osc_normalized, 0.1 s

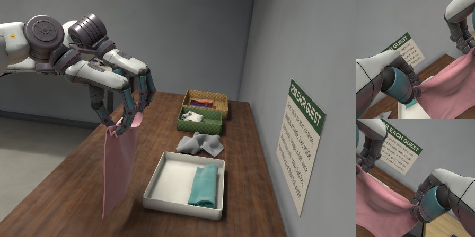R 998 -197 1108, 24 -1 -97, 97 5 24, 2, tips 22 46 153, 29 69 154, 6 68 154. L 1003 -20 1108, 25 -1 -97, -97 9 -25, 0, tips 22 -48 152, 30 -69 155, 6 -67 154. Base. Camera 1218 -923 1402, -10 94 -33, 99 13 9

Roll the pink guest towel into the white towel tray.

[0.031, 0.056, 0.010, 0.000, 0.000, 0.000, 1.00, 0.000, 0.000, 0.000, 0.000, 0.000, 0.000, 0.000, 0.000, 0.000, 0.030, 0.057, 0.008, 0.003, -0.006, 0.001, 1.00, 0.000, 0.000, 0.000, 0.000, 0.000, 0.000, 0.000, 0.000, 0.000, 0.000, 0.000, 0.000]
